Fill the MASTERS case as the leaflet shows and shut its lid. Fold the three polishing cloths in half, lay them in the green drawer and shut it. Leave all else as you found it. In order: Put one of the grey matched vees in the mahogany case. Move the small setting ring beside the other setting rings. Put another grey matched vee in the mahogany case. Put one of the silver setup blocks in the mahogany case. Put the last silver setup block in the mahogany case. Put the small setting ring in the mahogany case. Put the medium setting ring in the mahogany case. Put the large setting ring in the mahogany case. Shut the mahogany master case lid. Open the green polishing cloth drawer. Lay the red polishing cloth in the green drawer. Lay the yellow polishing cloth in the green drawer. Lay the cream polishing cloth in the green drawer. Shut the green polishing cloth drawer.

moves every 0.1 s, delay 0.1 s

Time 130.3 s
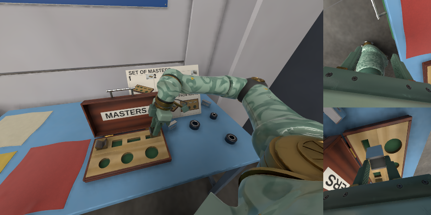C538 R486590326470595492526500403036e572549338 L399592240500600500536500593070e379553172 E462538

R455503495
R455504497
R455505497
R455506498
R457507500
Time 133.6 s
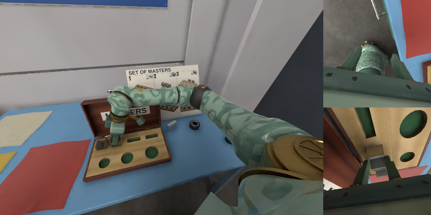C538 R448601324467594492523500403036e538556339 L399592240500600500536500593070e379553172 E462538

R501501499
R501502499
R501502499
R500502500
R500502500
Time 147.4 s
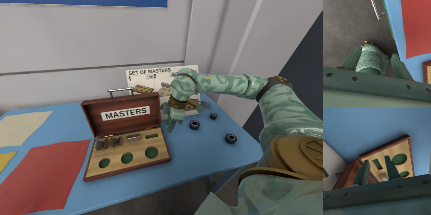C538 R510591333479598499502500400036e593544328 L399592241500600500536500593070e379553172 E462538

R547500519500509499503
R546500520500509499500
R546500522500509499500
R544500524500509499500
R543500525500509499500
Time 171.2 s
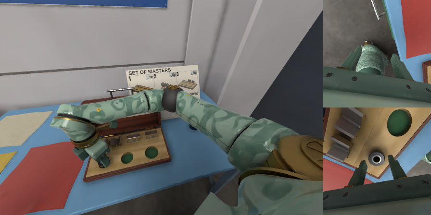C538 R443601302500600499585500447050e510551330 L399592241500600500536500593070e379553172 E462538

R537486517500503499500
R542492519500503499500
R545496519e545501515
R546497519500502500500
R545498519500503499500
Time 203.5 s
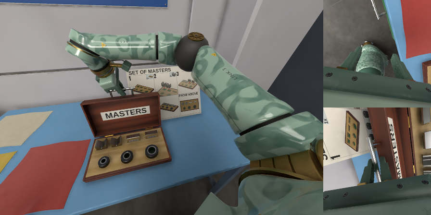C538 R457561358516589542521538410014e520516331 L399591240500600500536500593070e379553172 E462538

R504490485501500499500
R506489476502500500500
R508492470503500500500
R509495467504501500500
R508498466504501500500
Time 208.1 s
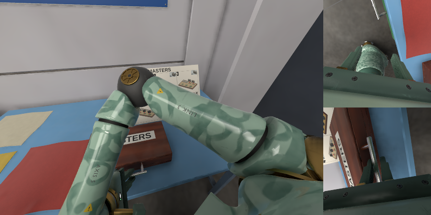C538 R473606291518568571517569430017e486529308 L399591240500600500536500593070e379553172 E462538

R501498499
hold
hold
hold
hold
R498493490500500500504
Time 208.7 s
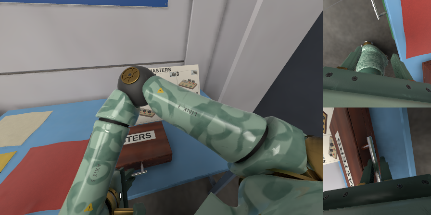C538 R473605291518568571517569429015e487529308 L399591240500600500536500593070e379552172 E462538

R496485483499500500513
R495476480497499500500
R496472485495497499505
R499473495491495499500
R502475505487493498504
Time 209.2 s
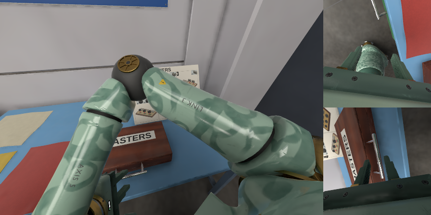C538 R471593284516574566521562425033e488520307 L399591240500600500536500593070e379553172 E462538

R505477512486492498500
R507479515486492498505
R508482517486492498500
R509485519486492498504e543499533
R510490521486492498500e544505531
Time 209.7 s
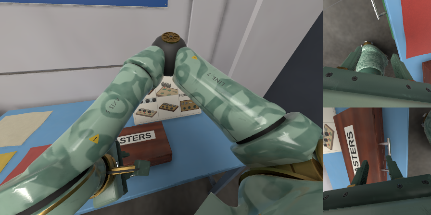C538 R474583291510587547534542416046e504515321 L399591240500600500536500593070e379553172 E462538

R512494523486492498503
R516496528486491500500
R520497532487491501500
R523499534488492501500
R525499535489493501505
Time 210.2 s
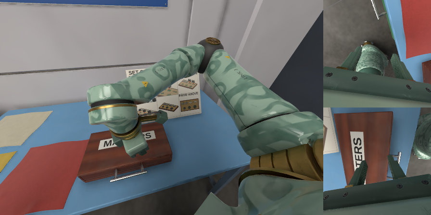C538 R482581306505597524549519415049e533519336 L399591240500600500536500593070e379552172 E462538

R525499535490494501500
R525499536490494501500
R526499535491494501500
R526500534492495501500
R520500527494496500500
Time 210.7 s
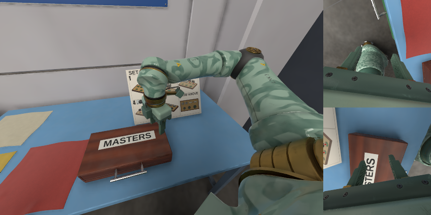C538 R498580328500600503559503419054e569526338 L399591240500600500536500593070e379552172 E462538

R513499519496497500503
R507499509
hold
hold
hold
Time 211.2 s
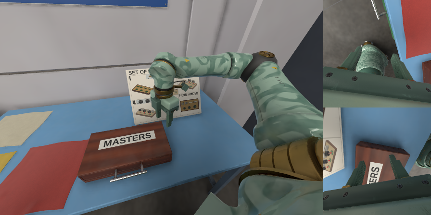C538 R502580333500600500561500421057e574527337 L399591240500600500536500593070e379553172 E462538

hold
hold
E508502
E532507
R500500500 E565514
E596520
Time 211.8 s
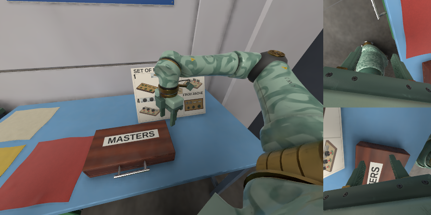C539 R509580332500600500556500417057e581527331 L400591248500600500543500590070e375552181 E466539

E613523
E610523
E588518
E554511
hold
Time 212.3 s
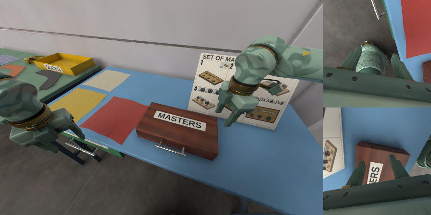C546 R562578313500600500503500400057e623524274 L425589299500600500584500554070e369550256 E498546

hold
hold
hold
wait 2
L495502498502497498497
L489506497505494497500
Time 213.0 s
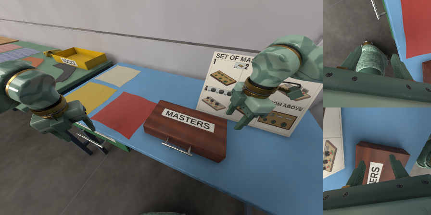C546 R565578311500600500500500400057e624524270 L427589301500600500586500551070e369550260 E500546

L483511497508492495496
L479515498510490493491
L478518499510489493500
L479519501510489493495
L480521505510489492500
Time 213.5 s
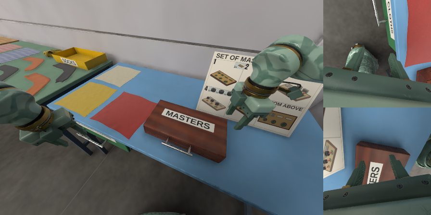C546 R565578311500600500500500400057e624524270 L418596300509599515576484563058e363544240 E500546

L480522507510489492496
L480525510511489492500
L481528513511489492496
L481532515510490491500
L480535517509492491497
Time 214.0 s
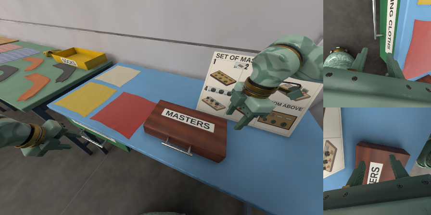C546 R565578311500600500500500400057e624524270 L407609304517592536558461572045e361533227 E500546

L480537518509493491500
L481537518509493492500
L481538519508493492500
L483537519507493493496
L486529516506495495500
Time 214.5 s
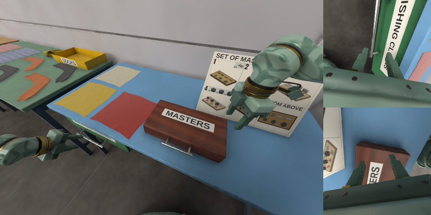C546 R565578311500600500500500400057e624524270 L397630313526582552540442571042e361540231 E500546

L491520510504497497500
L495510506502498499500
hold
hold
L500500500
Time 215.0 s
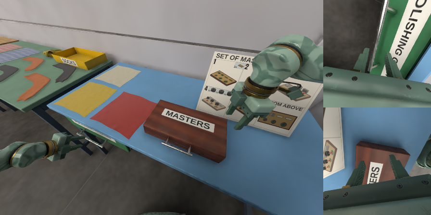C546 R565578311500600500500500400057e624524270 L393639318527577558532436570038e362548234 E500546

L500501500
L502505503
L504509506
L504514510500500499500
L505518512
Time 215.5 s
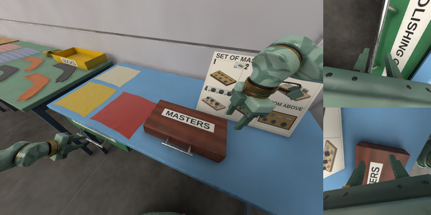C546 R565578311500600500500500400057e624524270 L394642320527577558532436570038e363552237 E500546

L505519513501500500500
L505518513
L504514510
L503509507
L501504504
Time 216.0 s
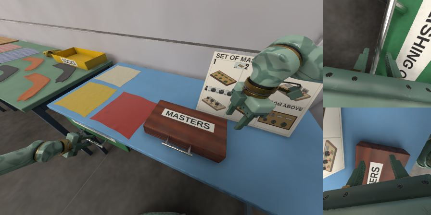C546 R565578311500600500500500400057e624524270 L397652326527576558532435569038e366561242 E500546

hold
hold
hold
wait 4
L499499499500500500478
hold
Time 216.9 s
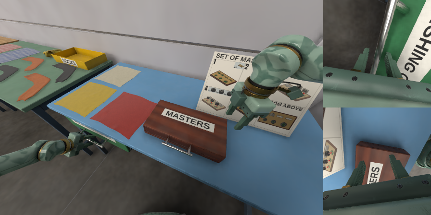C546 R565578311500600500500500400057e624524270 L397652327527576559532435569038e366562242 E500546

hold
hold
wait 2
L498500494499500500500
L495500488497500501500
L492501481496500502500
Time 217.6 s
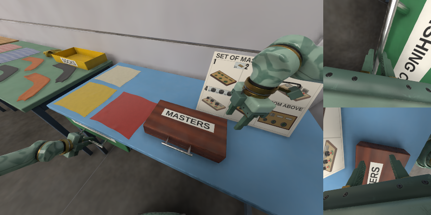C546 R565578311500600500500500400057e624524270 L396652326527577558532436570017e366561242 E500546

L489502474494500502500
L488503471494500502500
L488504472494499503500
L488504473494499503500
L488504473493500502500
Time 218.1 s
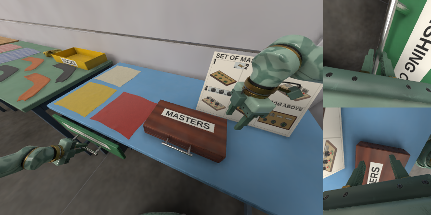C546 R565578311500600500500500400057e624524270 L390651313523583551535444575017e363553236 E500546

L487505472493500502500
L487505472494500503500
L487505472494499503500
L487505472493499502500
L487505472493500502500
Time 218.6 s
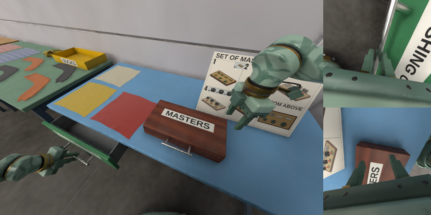C546 R565578311500600500500500400057e624524270 L385651301520587545537451579017e362548233 E500546

L487505472494500503500
L487505472494500503500
L488504472493499503500
L488504472493499503500
L487504472494500502500
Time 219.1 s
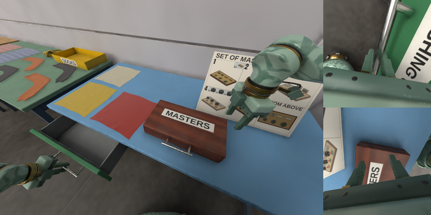C546 R565578311500600500500500400057e624524270 L378652287516592535539461584017e361540229 E500546

L487504472494500502500
L488504473494500502500
L490504478495500502500
L492503483496500502500
hold
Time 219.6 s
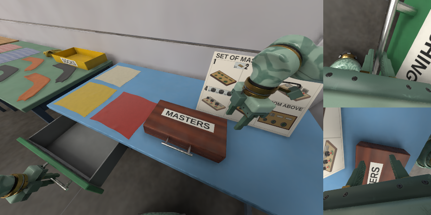C546 R565578311500600500500500400057e624524270 L374652277513595529540468586017e361536227 E500546

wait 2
L499501497
L498502495
L497502492498499501500
L496502491
L496502492498500500500
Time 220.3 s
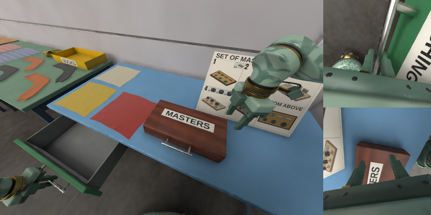C546 R565578311500600500500500400057e624524270 L373653275512595527540470587017e361535227 E500546

L496502491498500500500
L496502491498500501500
L496503491498500501500
L496503492498499501500
L496502491498499501500
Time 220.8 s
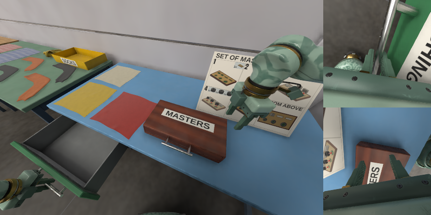C546 R565578311500600500500500400057e624524270 L371653271512596525541472587017e361534227 E500546

L496502491498500500500
L496502491498500500500
L496502492498499501500
L496502492498499501500
L496501492498500501500
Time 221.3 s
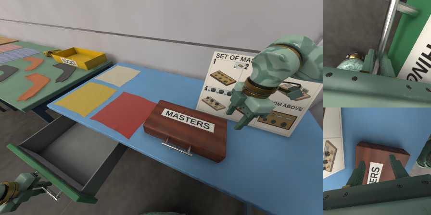C546 R565578311500600500500500400057e624524270 L370653269511597523540475588017e361533226 E500546

L496501491
L496501492498500500500
L496502491e500501496
L496502492498499501500
L496501492498499501500
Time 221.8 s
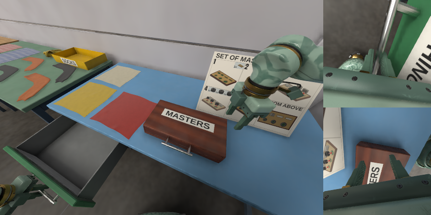C546 R565578311500600500500500400057e624524270 L368653265510597521541477588017e361532225 E500546

L496501492
L496501491498500501500
L496501491
L497501493
hold
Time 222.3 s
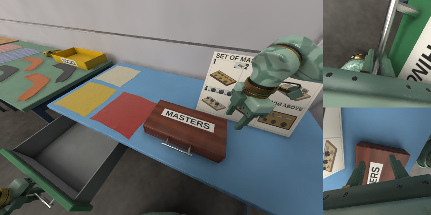C546 R565578311500600500500500400057e624524270 L367653263509598519541479589017e361531225 E500546

hold
L499499497499499500509
L498490494502499498500
L496479492505500497517
L495466490505500499500
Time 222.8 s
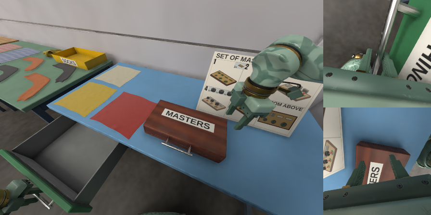C546 R565578311500600500500500400057e624524270 L367652261510598520540478589026e362530224 E500546

L496458487502500499506
L498454485500500500500
L500455487498500500505
L504455491496499501500
L508454497495498501504e520457499
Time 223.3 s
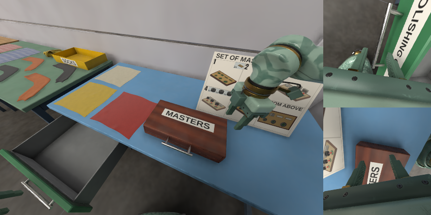C546 R565578311500600500500500400057e624524270 L365627255510597522540475588044e370507208 E500546

L513455502493498502500e522458506
L517457506493497502505e523461507
L520459509493497502500e524464509
L523461512493497501503e523468511
L527466517494496501500e521474513
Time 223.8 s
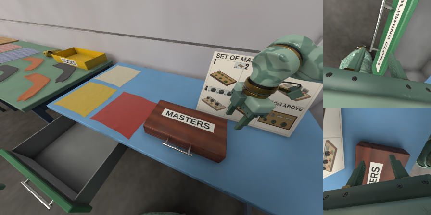C546 R565578311500600500500500400057e624524270 L373603258505599512535487593056e383486213 E500546

L530470521495495501500e513485507
L532475524496494500500e502497500
L532478526497493500500e493507499
L533481528498494500500e485515503
L534484529498494500500e480520510
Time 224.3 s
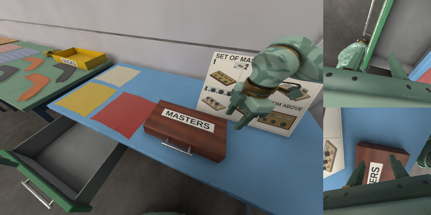C546 R565578311500600500500500400057e624524270 L387590269502600504526495596056e385483215 E500546

L534486529499494500500e484515522
L534488530499494500500e491507533
L535490531499495500500
L536492531499495500500
L536493532499495500500
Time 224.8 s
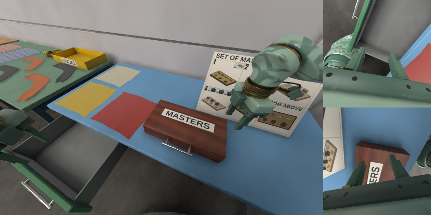C546 R565578311500600500500500400057e624524270 L405582286500600502515498599056e379489228 E500546

L536494532499496499500
L536496532499496499500e512503545
L535498531499496499500e508511543
L528499525500497499500e505514535
L519500517500498499500e502511523
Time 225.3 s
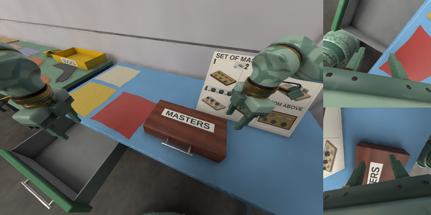C546 R565578311500600500500500400057e624524270 L424579303500600499506501600056e385489254 E500546

L510500508e501507512
hold
hold
hold
hold
